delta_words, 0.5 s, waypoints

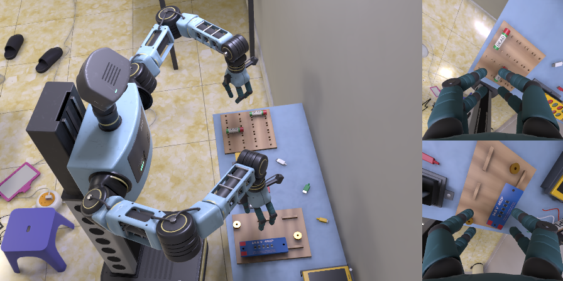R 28 1294 682, 6 98 -20, 48 -20 -85, 62, tips 19 -39 131, 19 39 131, -19 39 131, -19 -39 131. L -18 1260 1146, 0 100 -1, 62 -1 -79, 17, tips 19 17 131, 19 -17 131, -19 -17 130, -19 17 131. Base. Camera 1411, -7 80 60, 100 9 0

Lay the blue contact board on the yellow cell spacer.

R right 8 down 50 near 54 tipnear 3 cw 24 tipright 3 open 1t500501500i500499500m500499500r500501500 L right 0 close 1t500500500i500499500m500500500r500499500 B500500500
